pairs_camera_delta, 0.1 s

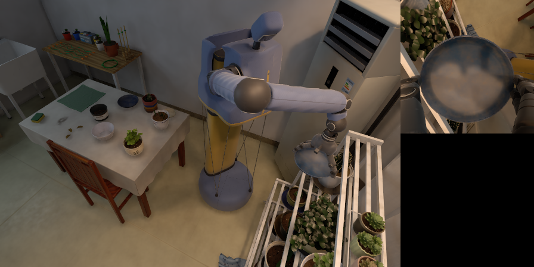R 571 142 1161, -1 70 72, -61 -57 55, 152, tips 0 -104 169, 15 104 170, -15 103 170. Base. Camera 2140, 2 -69 -72

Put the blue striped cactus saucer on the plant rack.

position x=+0 y=+0 z=+0 rotation rx=+0.0 ry=+0.1 rz=-0.1 thumb thumb_x=+0 thumb_y=+15 thumb_z=+7 index index_x=+0 index_y=-14 index_z=+6 middle middle_x=+0 middle_y=-11 middle_z=+5 | base forward=-10 left=+0 turn_left=+5.7
